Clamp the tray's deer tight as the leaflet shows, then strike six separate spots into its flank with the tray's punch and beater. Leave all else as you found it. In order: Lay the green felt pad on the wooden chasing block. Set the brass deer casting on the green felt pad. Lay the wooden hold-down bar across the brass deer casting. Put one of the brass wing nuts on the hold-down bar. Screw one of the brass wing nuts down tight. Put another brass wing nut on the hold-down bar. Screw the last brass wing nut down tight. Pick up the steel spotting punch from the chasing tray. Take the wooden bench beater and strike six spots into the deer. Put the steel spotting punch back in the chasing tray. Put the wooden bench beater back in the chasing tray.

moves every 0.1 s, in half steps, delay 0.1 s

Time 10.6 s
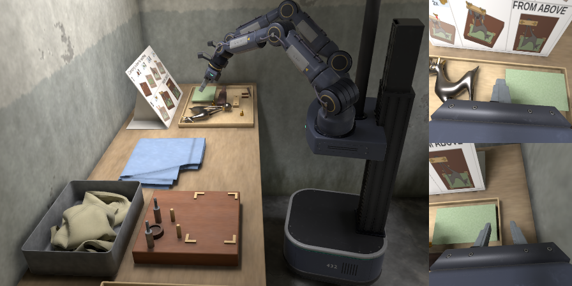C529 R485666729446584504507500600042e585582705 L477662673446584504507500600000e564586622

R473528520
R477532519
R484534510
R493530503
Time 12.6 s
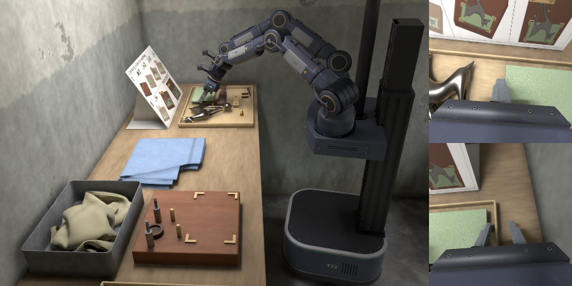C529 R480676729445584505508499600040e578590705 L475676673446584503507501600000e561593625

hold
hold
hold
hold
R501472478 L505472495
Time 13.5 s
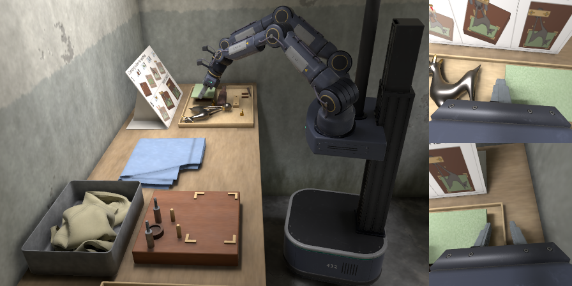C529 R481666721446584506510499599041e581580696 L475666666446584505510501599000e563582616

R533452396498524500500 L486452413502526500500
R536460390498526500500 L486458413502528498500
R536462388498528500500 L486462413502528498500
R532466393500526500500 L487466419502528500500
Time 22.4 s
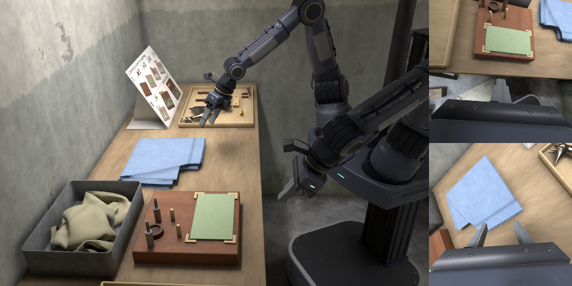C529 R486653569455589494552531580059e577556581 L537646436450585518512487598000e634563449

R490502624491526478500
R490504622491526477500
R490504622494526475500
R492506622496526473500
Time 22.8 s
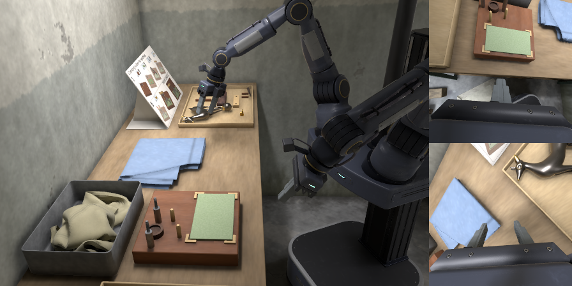C529 R484654596471596496571525566059e569559590 L537646436450585517512487598000e634563449

R493508618498526473500
R495510619500528474500
R492512622502528472500
R492514622502524474500e424566523
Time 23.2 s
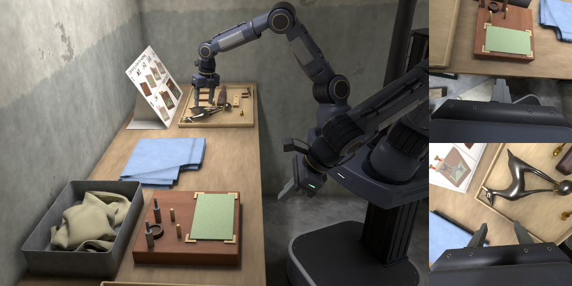C529 R482656621490600499586509550059e555569595 L537646436450585517512487598000e634563449

R492520614503516482500
R493526604501510490500
R495534576501506496500
R498536544
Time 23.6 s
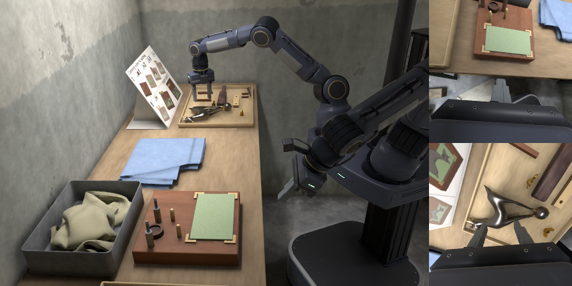C529 R481662643500600500591500542059e544581603 L537646437450585517512487598000e634563449

R498522516
R499506504502500500500
hold
hold
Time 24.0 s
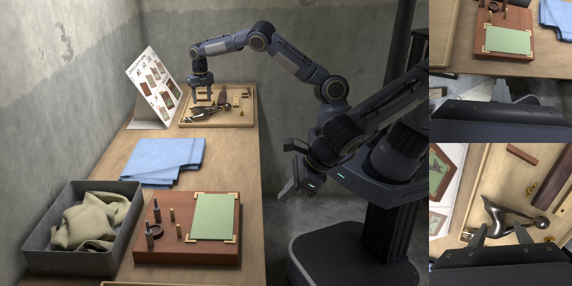C529 R480665645500600500591500541059e543584604 L537646437450585517512487598000e634563449

hold
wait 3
R497516493
R492536489500502500500
R493550491
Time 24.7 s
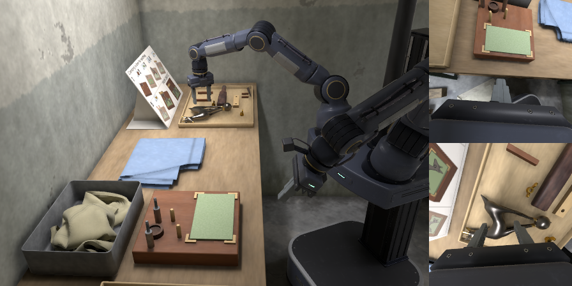C529 R479668644500600500591500541059e541585604 L537646437450585517512487598000e634563449

R497554495498502502500
R500548498
R502536498
R502518500
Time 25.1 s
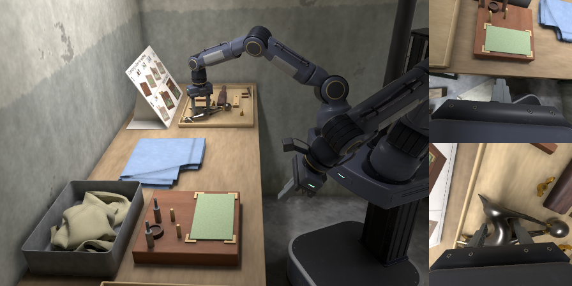C529 R478678643500600499592500540059e539589604 L537646437450585517512487598000e634563449

R502504500
hold
R502498498500500500460
R502498500500500500460
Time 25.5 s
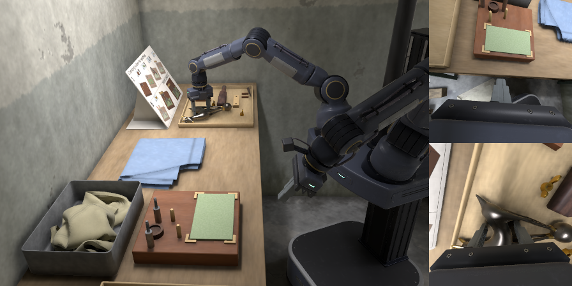C529 R478680643500600499592500540059e539590604 L537646437450585517512487598000e634563449

R502498500500500500460
hold
hold
R502498500500500500460
R502498498500500500490
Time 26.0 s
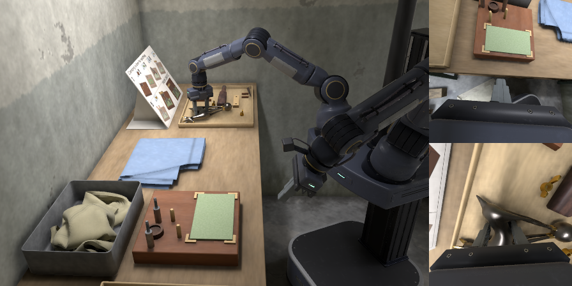C529 R478680643500600500592500540043e539590604 L537646437450585517512487598000e634563449

R502498498500500500490
R502498498500500500490
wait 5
R502466498
R503434492500498500500
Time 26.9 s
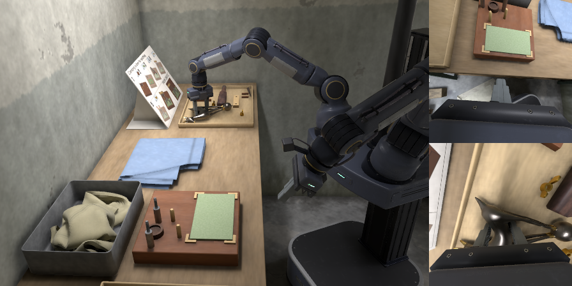C529 R478678643500600500592500540041e539589604 L537646437451585517512487598000e634563449

R506406471500488502490 L504498499
R512398447500476500490
R517412428500456500490
R518436418500440500500
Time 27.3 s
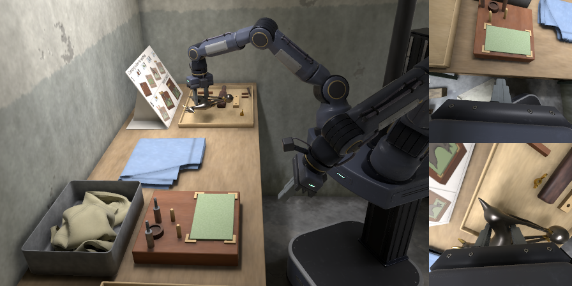C529 R480660633500600500582500557040e547577599 L537646437450585517512487598000e634563449

R518454416500432500500e537460471
R518462418500432498500
R519468414500430498500
R521472414498432500500
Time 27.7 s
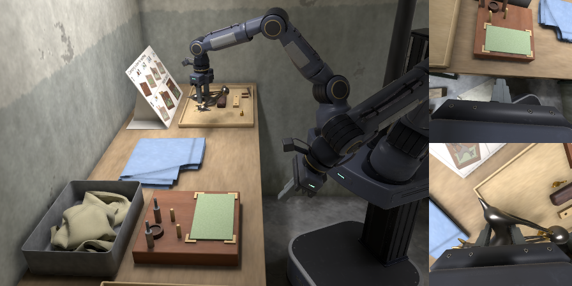C529 R484652615500600500543500590039e556569594 L537646436450585517512487598000e634563449

R521476414498432500500
R519478414500430500500
R519482414500432498500
R519484410500430498500
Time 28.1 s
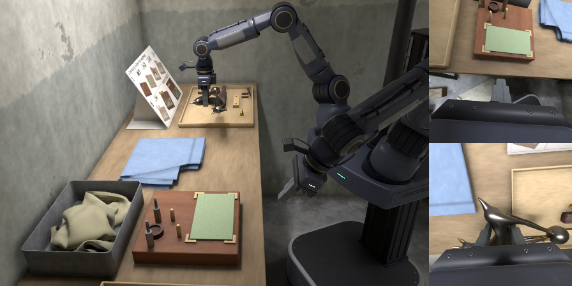C529 R487648596500600500492500600039e562564592 L537646437450585517512487598000e634563449

R521486412500430500500
R521486414498432500500
R519488412498432498500
R519492412500432498500
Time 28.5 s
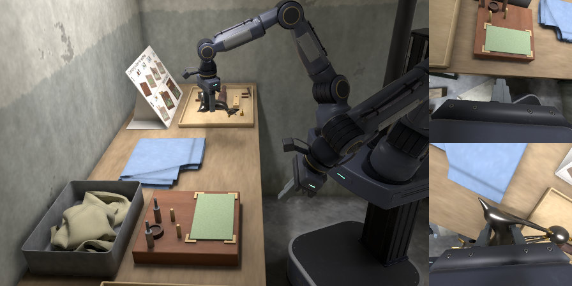C529 R491646577500600500443501582039e564562590 L537646436450585517512487598000e634563449

R519494410500430500500
R521494414500432500500
R521494414500432500500
R521496414500432500500
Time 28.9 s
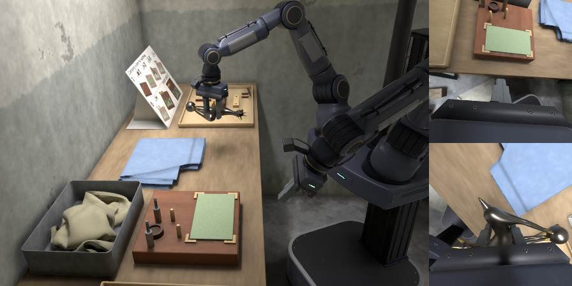C529 R495646556501600500407501537039e564562586 L537646436450585517512487598000e634563449

R521498410500430500500e491508464
R519500412500430500500
R519502412500432500500
R519506410500436502500
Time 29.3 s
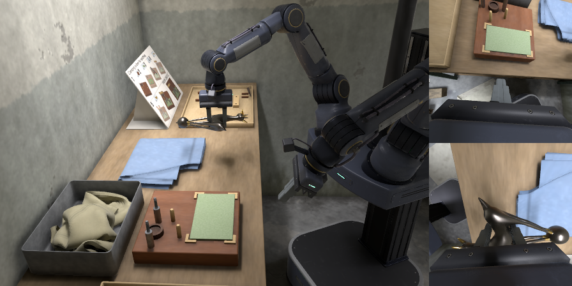C529 R499647538501600500400501491039e562565579 L537646436450585517512487598000e634563449

R520510404500446502500
R522516406500460500500
R517524426500478500500
R513526449500492502500
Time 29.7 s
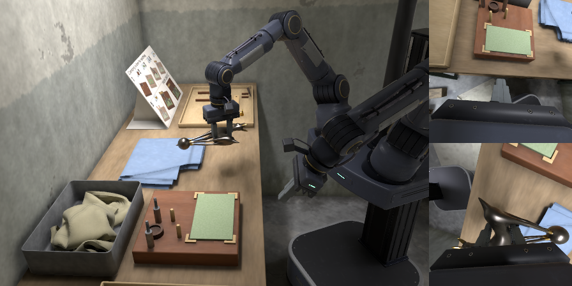C529 R503652519501600500408501461039e558569569 L537646436450585517512487598000e634563449

R507514477
hold
hold
hold
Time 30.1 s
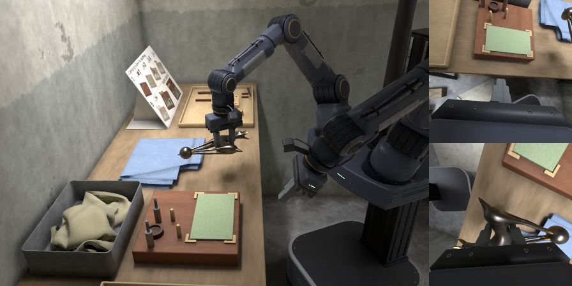C529 R503654516500600500408500460039e558570567 L538646436450585517512487598000e634563449

hold
R499496504
hold
R501494504
R501494504502498500500
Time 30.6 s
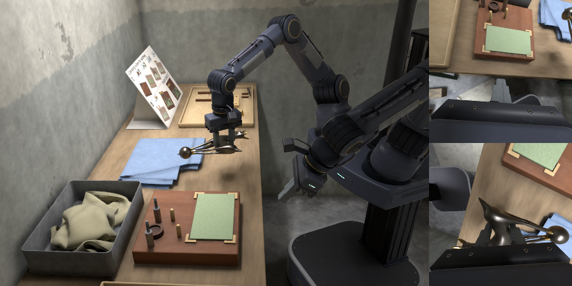C529 R503654516500600500408500461039e558570567 L537646436450585518512487598000e634563449

hold
hold
B501503500
B505510500
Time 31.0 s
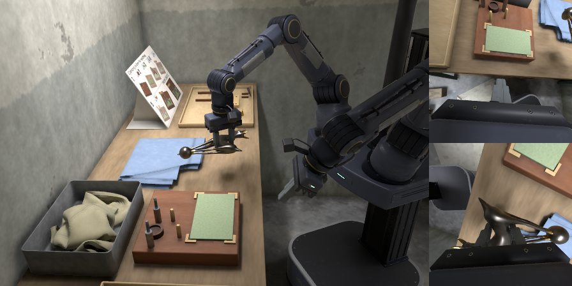C529 R503654516501600501408501460039e558570566 L538646436450585517512487598000e634563449

R502496498500500502500 B510521499
B515532499
B519542499
B522549499
